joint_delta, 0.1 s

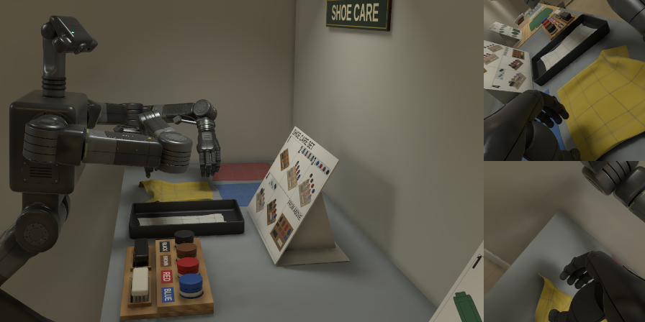R joints 85 -9 -86 98 69 -59 18, 273 256 74, 0 3 -100, -1 100 3, 48, tips 15 16 124, 21 79 126, 4 78 125, -13 79 122, -28 81 110. L joints 72 59 -63 92 112 -78 -61, 466 256 67, 0 -2 -100, 0 100 -2, 48, tips 15 -15 125, 21 -78 125, 4 -78 126, -13 -78 122, -28 -81 110. Torso joints 236. Base. Camera 328 -1640 602, 14 96 -25, 99 -14 0

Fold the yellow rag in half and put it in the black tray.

R496540501540500498499500t500500500i500500500m500499500r500500500l500500500 L499485497524486516534501t500500500i500500500m500500500r500500500l500500500 B500500500
